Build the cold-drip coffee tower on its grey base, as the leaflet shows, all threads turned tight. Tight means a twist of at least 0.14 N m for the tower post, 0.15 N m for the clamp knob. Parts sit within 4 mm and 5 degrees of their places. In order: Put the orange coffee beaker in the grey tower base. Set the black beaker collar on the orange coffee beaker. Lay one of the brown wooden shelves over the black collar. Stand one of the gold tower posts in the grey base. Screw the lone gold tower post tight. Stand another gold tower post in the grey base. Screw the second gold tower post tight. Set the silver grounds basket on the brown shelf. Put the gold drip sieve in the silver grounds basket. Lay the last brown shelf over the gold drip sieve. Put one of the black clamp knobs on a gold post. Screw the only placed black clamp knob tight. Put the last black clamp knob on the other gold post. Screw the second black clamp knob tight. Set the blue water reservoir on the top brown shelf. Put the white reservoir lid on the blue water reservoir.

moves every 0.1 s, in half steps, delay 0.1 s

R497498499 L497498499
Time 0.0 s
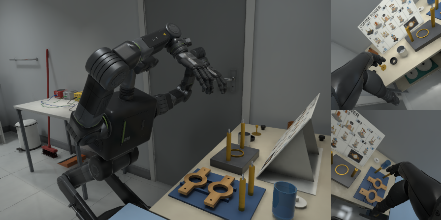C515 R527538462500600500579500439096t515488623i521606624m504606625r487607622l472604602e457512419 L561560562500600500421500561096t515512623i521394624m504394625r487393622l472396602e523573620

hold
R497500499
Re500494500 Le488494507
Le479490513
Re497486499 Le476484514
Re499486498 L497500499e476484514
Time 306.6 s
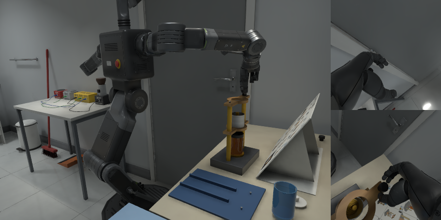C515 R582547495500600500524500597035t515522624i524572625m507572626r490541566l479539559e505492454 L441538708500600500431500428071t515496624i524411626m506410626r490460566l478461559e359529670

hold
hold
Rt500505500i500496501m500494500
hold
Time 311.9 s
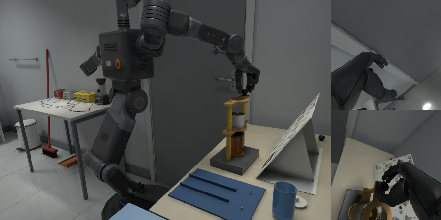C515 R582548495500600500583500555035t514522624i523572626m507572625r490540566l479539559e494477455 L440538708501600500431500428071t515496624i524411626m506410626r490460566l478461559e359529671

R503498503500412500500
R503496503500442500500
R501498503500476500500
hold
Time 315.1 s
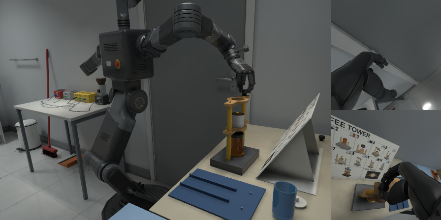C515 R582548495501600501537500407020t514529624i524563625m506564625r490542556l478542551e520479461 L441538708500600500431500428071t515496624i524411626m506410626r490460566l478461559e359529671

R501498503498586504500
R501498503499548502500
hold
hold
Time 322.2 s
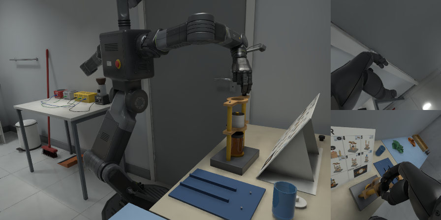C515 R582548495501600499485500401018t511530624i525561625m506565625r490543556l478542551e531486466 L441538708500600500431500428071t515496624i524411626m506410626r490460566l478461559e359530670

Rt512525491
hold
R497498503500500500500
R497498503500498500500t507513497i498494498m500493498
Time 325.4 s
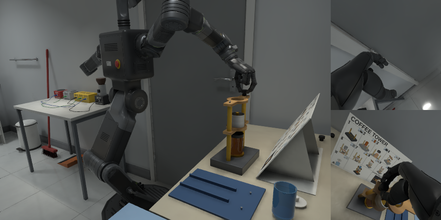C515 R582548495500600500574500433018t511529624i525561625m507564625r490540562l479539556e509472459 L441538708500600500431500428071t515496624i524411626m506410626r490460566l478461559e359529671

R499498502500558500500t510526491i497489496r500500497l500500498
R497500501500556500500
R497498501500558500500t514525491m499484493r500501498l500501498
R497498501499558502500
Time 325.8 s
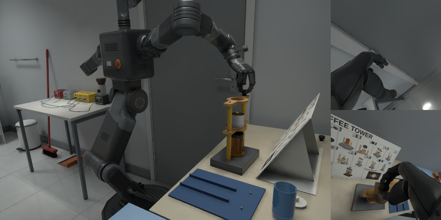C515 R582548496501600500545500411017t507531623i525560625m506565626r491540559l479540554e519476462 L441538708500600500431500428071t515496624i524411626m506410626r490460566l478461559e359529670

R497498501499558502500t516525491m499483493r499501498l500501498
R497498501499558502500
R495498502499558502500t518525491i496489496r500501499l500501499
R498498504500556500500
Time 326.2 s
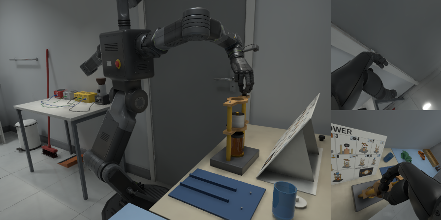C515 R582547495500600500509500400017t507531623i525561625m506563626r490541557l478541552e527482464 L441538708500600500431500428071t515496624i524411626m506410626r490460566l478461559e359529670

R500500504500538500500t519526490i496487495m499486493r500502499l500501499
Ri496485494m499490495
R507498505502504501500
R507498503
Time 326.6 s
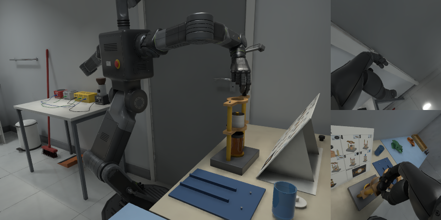C515 R581548495500600499488499401015t509532623i524564626m505559624r490543556l478542551e531485466 L440538708500600500431500428071t515496624i524411626m506410626r490460566l478461559e359529671

Rt518525490i497482493m500492496
hold
Rt510513496i498491497m500496498
Rt499500500i499500500m500500501
Rt500499500i500501500m500501500
Rt501498500i500501500m500502500
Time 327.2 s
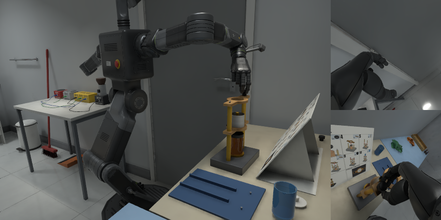C515 R581547495499600500488499401017t508531623i524565626m505560625r490543556l478542551e532486467 L440538708500600500431500428071t515496624i524411626m506410626r490460566l478461559e359529671

Rt502498500i500502500m500502499
Rt501498500i500502500m500502500
Rt503492500i500508499m501510500r500499504l500498503
Rt504492501i500506500m501512501l500499503
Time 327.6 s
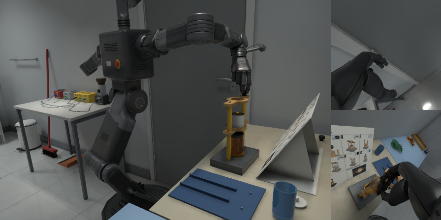C515 R581547496500600500488500401023t509528623i524568626m505564624r490543556l478542551e532486467 L440538708500600500431500428071t515496624i524411626m506410626r490460566l478461559e359529671

Rt504494501i500503500m502510500r500498507l501498506
Rt503498501m501503500l501499503
R501492503r500501503l500500503
R501480503m500498501r500500502l500500502
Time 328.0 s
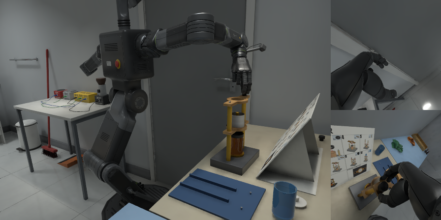C515 R582547495500600500488500401038t514521624i524573626m506574625r490541563l479540556e532486467 L441538708500600500431500428071t515496624i524411626m506410626r490460566l478461559e359529670

R502470501r500500502
R502466501r500499502l500500501
R501474503l500500501
R501486503
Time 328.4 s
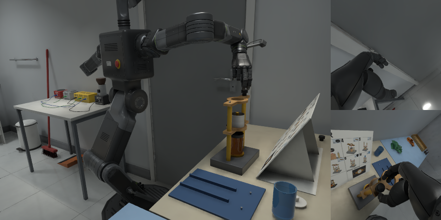C515 R582542495500600500488500401037t514521624i524573626m506573626r490541565l478540558e531485466 L440538708500600500431500428071t515496624i524411626m506410626r490460566l478461559e359529670

hold
hold
R501484503t501498500i500502500m500503500l501499501e497484501
R505470504t501497500e501472507
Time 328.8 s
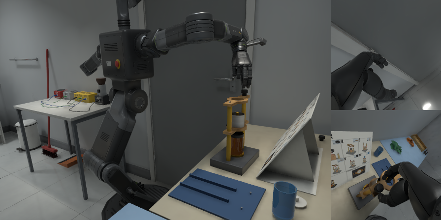C515 R582541495500600500488500401037t514521624i524573626m506573626r490540566l478540559e531485466 L440538708500600500431500428071t515496624i524411626m506410626r490460566l478461559e359529670

R522466515i500502500e518472518
R540472529t500499500e537480531
R552482537e547488537
R552492537500500500500e544492535
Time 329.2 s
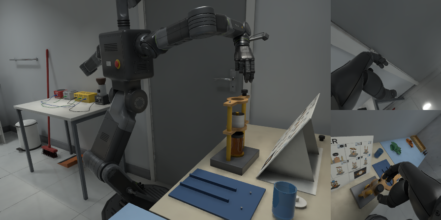C515 R586535498500600500488500401042t515518624i524575626m506575626r490540566l479539560e534480469 L440538708500600500431500428071t515496624i524411626m506410626r490460566l478461559e359529671

R551496534e540496534
R547498533e537486537
R551496534e539454553
R559496542e541426573
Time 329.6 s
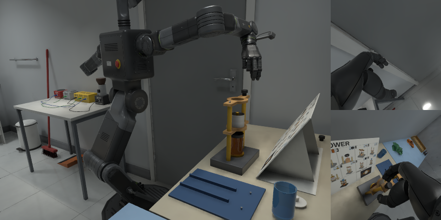C515 R595535505500600500488500401042t515518624i524575626m506576626r490540566l479539560e542479476 L441538708500600500431500428071t515496624i524411626m506410626r490460566l478461559e359530670

R564496548e543418589
R567498552e542432597
R565500546e541458590
R554506537
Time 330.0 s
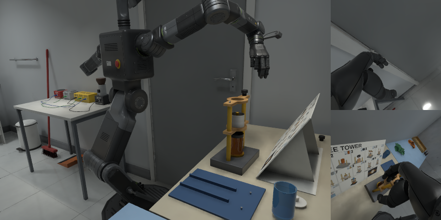C515 R607535514500600499488499401042t515518624i524575626m506576626r490540566l479539560e550465492 L441538709500600500431500428071t515496624i524411626m506410626r490460566l478461559e359529670

R538510524
R519510512
R507504503
hold
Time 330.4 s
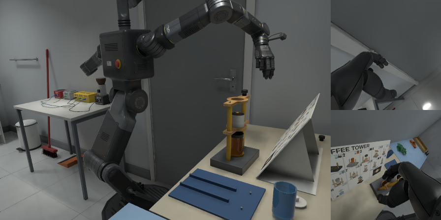C515 R614536518500600500488500401042t515518624i524575626m506576626r490540566l479539560e555463503 L441538709500600500431500428071t515496624i524411626m506410626r490460566l478461559e359529670

hold
hold
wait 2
R498500499
hold
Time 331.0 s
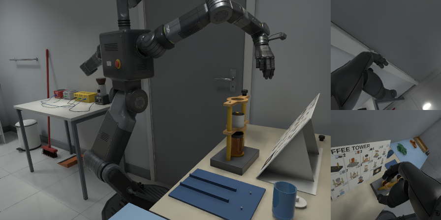C515 R614536518500600500488500401042t515518624i524575626m506576626r490540566l479539560e555464503 L441538709500600500431500428071t515496624i524411626m506410626r490460566l478461559e359530670

hold
hold
hold
B503495500
B510485500
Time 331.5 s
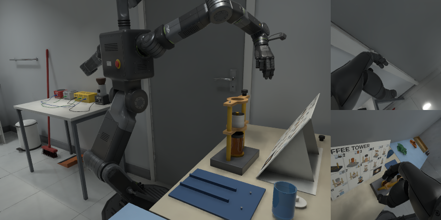C515 R614536518500600500488500401042t515518624i524575626m506576626r490540566l479539560e555464503 L441538709500600500431500428071t515496624i524411626m506410626r490460566l478461559e359530670

B518472500
B524461500
B530452500
B533447500
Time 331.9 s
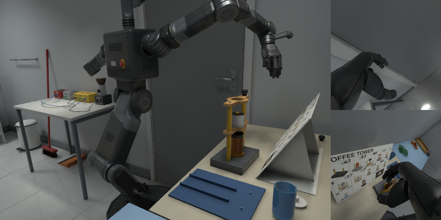C515 R624536515501600500488500401042t515518624i524575626m506576626r490540566l479539560e566464499 L451538706501600500431501428071t515496624i524411626m506410626r490460566l478461559e370529667

B533447500
B531450500
B527457500
B520467500
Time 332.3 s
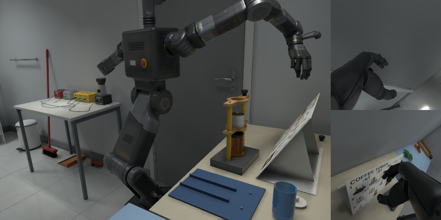C515 R650537506500600500488500401042t515518624i524575626m506576626r490540566l479539560e590464491 L477538697500600500431500428071t515496624i524411626m506410626r490460566l478461559e395530659

B513478500
hold
hold
hold
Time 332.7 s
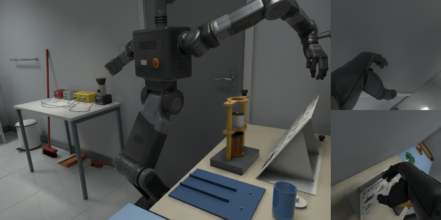C515 R661537503499600500488500401042t515518624i524575626m506576626r490540566l479539560e601463488 L489538694500600500431500428071t515496624i524411626m506410626r490460566l478461559e406530655

hold
hold
hold
hold
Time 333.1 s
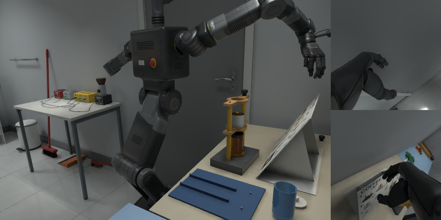C515 R659536503500600500488500401042t515518624i524575626m506576626r490540566l479539560e601464488 L486538694501600500431500428071t515496624i524411626m506410626r490460566l478461559e405529656

hold
hold
R497494501
R497482501
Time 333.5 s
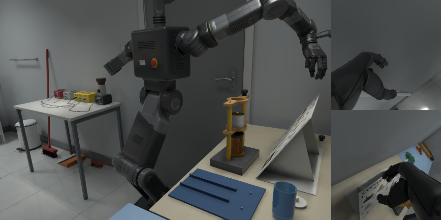C515 R660537503500600500488500401042t515518624i524575626m506576626r490540566l479539560e601464488 L487538694500600500431500428071t515496624i524411626m506410626r490460566l478461559e406529656

R497468501500496500500
R497466501500486500500
R497472501500476500500
R496478500500466500500
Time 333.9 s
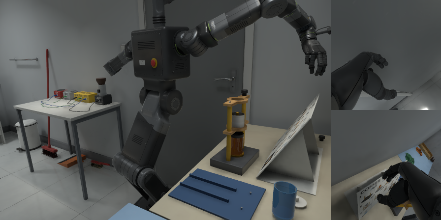C515 R660532503500600500491500400042t515518624i524575626m506576626r490540566l479539560e599462487 L487538694500600500431500428071t515496624i524411626m506410626r490460566l478461559e406529656

R495480502500462500500
R493480501500460500500
R490482502500460500500
R488484502500460500500
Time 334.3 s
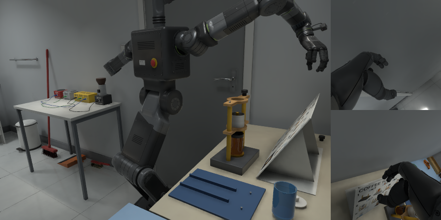C515 R659528503500600500515500401042t515518624i524575626m506576626r490540566l479539560e595461480 L487538694500600500431500428071t515496624i524411626m506410626r490460566l478461559e406530656

R488488504500460500500
R486490503500460500500
R486492503500460500500
R484492502500460500500
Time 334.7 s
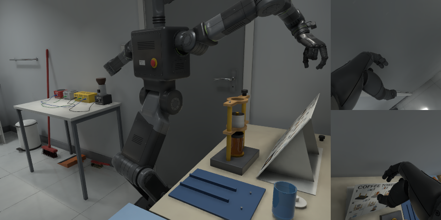C515 R656526504500600500541500409042t515518624i524575626m506576626r490540566l479539560e591463472 L487538694500600500431500428071t515496624i524411626m506410626r490460566l478461559e406530656

R483494504500460500500
R483498504500460500500
R485500505498460499500
R485502505498460499500
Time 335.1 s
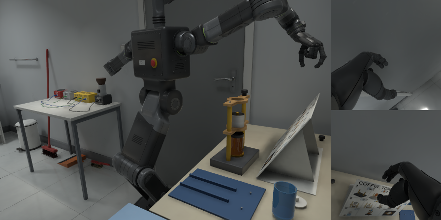C515 R653525504500600500563500423042t515518624i524575626m506576626r490540566l479539560e585467464 L487538694500600500431500428071t515496624i524411626m506410626r490460566l478461559e406530656

R483502504500460500500
R483504504499460502500
R483506504500460500500
R483508504500460500500
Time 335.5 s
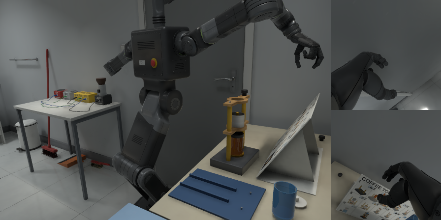C515 R650526504500600500582500442042t515518624i524575626m506576626r490540566l479539560e579468458 L487538694500600500431500428071t515496624i524411626m506410626r490460566l478461559e406530656

R485508505500460500500
R485508505500464500500
R488508504500468500500
R490508504500476500500
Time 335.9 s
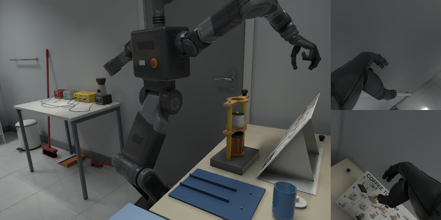C515 R646527505500600500594500465042t515518624i524575626m506576626r490540566l479539560e572465454 L487538694500600500431500428071t515496624i524411626m506410626r490460566l478461559e406530656

R494506504500482500500
R497502503
hold
hold
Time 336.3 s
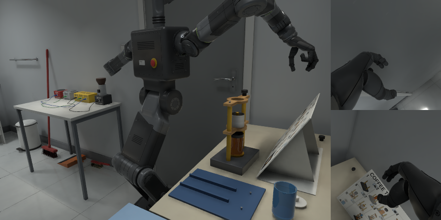C515 R644529505500600500598500478042t515518624i524575626m506576626r490540566l479539560e568464453 L487538694500600500431500428071t515496624i524411626m506410626r490460566l478461559e406529656

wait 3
R503500503
hold
hold
R504498502
hold
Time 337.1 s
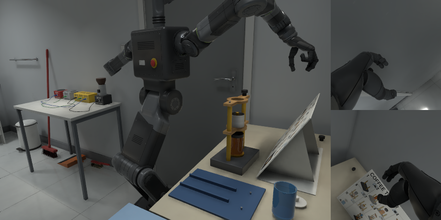C515 R645529505500600500597500478042t515518624i524575626m506576626r490540566l479539560e568464453 L487538694500600500431500428071t515496624i524411626m506410626r490460566l478461559e406529656

hold
R501508518499500502500
R502518538499502502500
R500530567499504502500
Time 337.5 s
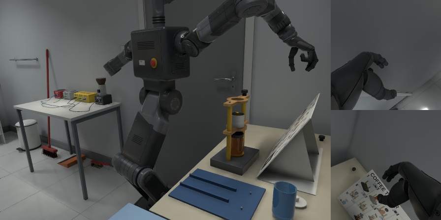C515 R645529506500600500597500478042t515518624i524575626m506576626r490540566l479539560e569464453 L487538694500600500431500428071t515496624i524411626m506410626r490460566l478461559e406529656

R498534584499506502500
R498532579500506500500e573576524
R497526564500506500500e561584521
R497520553e556626521
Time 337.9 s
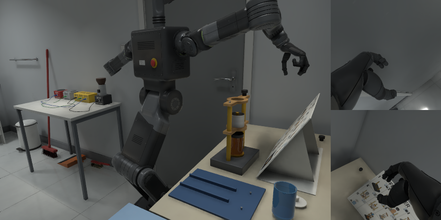C515 R644535520499600500597500474042t515518624i524575626m506576626r490540566l479539560e582476457 L487538694500600500431500428071t515496624i524411626m506410626r490460566l478461559e406529656

R498520547500504500500e552686530
R498524553500506500500e553714561
R497534570499510502500e553682591
R494538597500510500500e556622610
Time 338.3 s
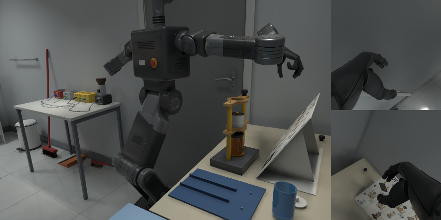C515 R643540529499600500596501470042t515518624i524575626m506576626r490540566l479539560e591506463 L487538694500600500431500428071t515496624i524411626m506410626r490460566l478461559e406529656

R495542612498510499500e555564607
R496548615498510499500e550534603
R504556612498510499500e544520598
R514566601500512500500e530526595
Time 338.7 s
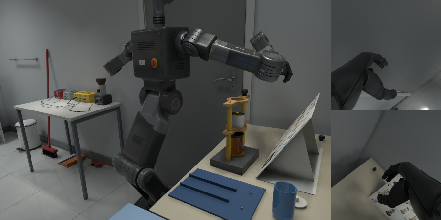C515 R642548550499600499593501464042t515518624i524575626m506576626r490540566l479539560e602523484 L487538694500600500431500428071t515496624i524411626m506410626r490460566l478461559e406530656

R532580580500512500500
R547590554501512498500
R563592515501512498500
R573588480503512499500
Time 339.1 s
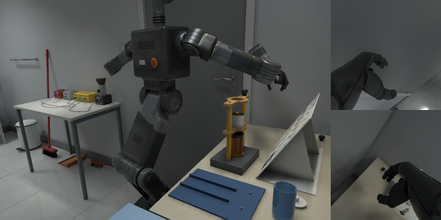C515 R648563565499600499590500457042t515518624i524575626m506576626r490540566l479539560e605529500 L487538694500600500431500428071t515496624i524411626m506410626r490460566l478461559e406529656

R579580450502512501500
R580572432501512498500
R580564421501512498500
R578560416501512498500
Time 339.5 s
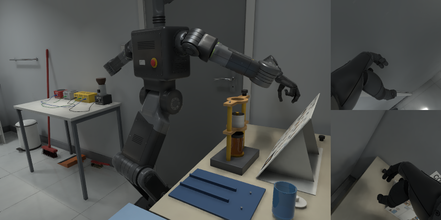C515 R663578556499600499586500449042t515518624i524575626m506576626r490540566l479539560e604532500 L487538694500600500431500428071t515496624i524411626m506410626r490460566l478461559e406529656

R576558415501512498500
R575558412501512498500
R575560414501512498500
R572562415501510498500
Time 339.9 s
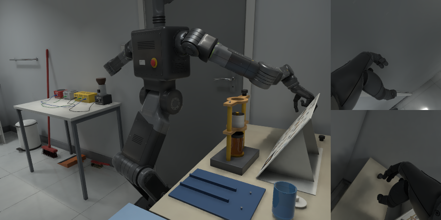C515 R677590541499600500582501443042t515518624i524575626m506576626r490540566l479539560e603533498 L487538694500600500431500428071t515496624i524411626m506410626r490460566l478461559e406529656

R566560425501508498500
R557556435
R541548452
R526536468
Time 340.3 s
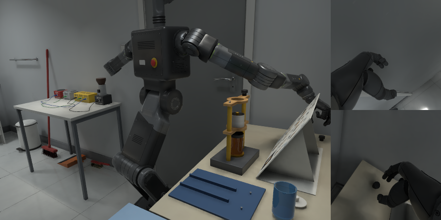C515 R689601529499600500579501439042t515518624i524575626m506576626r490540566l479539560e603535503 L487538694500600500431500428071t515496624i524411626m506410626r490460566l478461559e406529656

R511520483
hold
hold
hold
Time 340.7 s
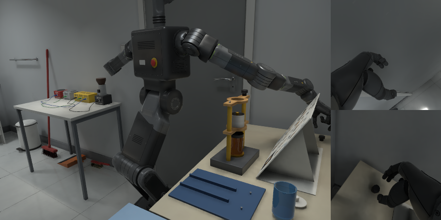C515 R692605526499600500579500439042t515518624i524575626m506576626r490540566l479539560e603536507 L487538694500600500431500428071t515496624i524411626m506410626r490460566l478461559e406529656

hold
hold
hold
R498500499
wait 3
R500512500
